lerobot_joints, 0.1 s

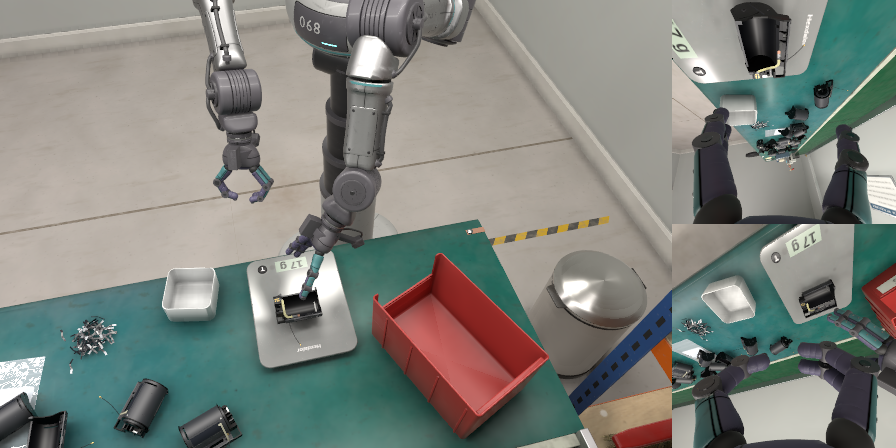R joints 122 -12 36 74 -43 -32 -56, 427 58 983, 36 22 -91, -42 91 6, 20, tips 0 -16 84, 8 15 85, -8 15 85. L joints 120 -1 -10 92 104 -26 121, 459 180 923, 54 -27 -80, 69 68 24, 83, tips 0 50 96, 8 -49 97, -8 -49 97. Torso joints 360. Camera 809 466 1613, -52 -33 -79, -53 85 0
{"right_j1.pos": 122.2, "right_j2.pos": -12.4, "right_j3.pos": 36.3, "right_j4.pos": 73.5, "right_j5.pos": -43.3, "right_j6.pos": -31.6, "right_j7.pos": -55.6, "right_grip.pos": 24, "right_thumb_x.pos": 0.0, "right_thumb_y.pos": -16.3, "right_thumb_z.pos": 84.0, "right_index_x.pos": 7.6, "right_index_y.pos": 15.3, "right_index_z.pos": 84.7, "right_middle_x.pos": -7.6, "right_middle_y.pos": 15.3, "right_middle_z.pos": 84.7, "left_j1.pos": 120.2, "left_j2.pos": -0.6, "left_j3.pos": -10.2, "left_j4.pos": 92.2, "left_j5.pos": 103.9, "left_j6.pos": -26.5, "left_j7.pos": 121.2, "left_grip.pos": 100, "left_thumb_x.pos": 0.0, "left_thumb_y.pos": 50.0, "left_thumb_z.pos": 96.0, "left_index_x.pos": 7.6, "left_index_y.pos": -49.3, "left_index_z.pos": 96.7, "left_middle_x.pos": -7.6, "left_middle_y.pos": -49.3, "left_middle_z.pos": 96.7, "t1.pos": 359.8}

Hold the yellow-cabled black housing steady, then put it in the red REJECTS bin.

{"right_j1.pos": 122.7, "right_j2.pos": -12.2, "right_j3.pos": 36.6, "right_j4.pos": 73.6, "right_j5.pos": -43.0, "right_j6.pos": -32.1, "right_j7.pos": -55.8, "right_grip.pos": 24, "right_thumb_x.pos": 0.0, "right_thumb_y.pos": -16.7, "right_thumb_z.pos": 84.2, "right_index_x.pos": 7.6, "right_index_y.pos": 15.5, "right_index_z.pos": 84.8, "right_middle_x.pos": -7.6, "right_middle_y.pos": 15.5, "right_middle_z.pos": 84.8, "left_j1.pos": 121.0, "left_j2.pos": -0.7, "left_j3.pos": -10.2, "left_j4.pos": 92.7, "left_j5.pos": 103.3, "left_j6.pos": -26.3, "left_j7.pos": 121.7, "left_grip.pos": 100, "left_thumb_x.pos": 0.0, "left_thumb_y.pos": 50.0, "left_thumb_z.pos": 96.0, "left_index_x.pos": 7.6, "left_index_y.pos": -49.4, "left_index_z.pos": 96.7, "left_middle_x.pos": -7.6, "left_middle_y.pos": -49.4, "left_middle_z.pos": 96.7, "t1.pos": 337.0}
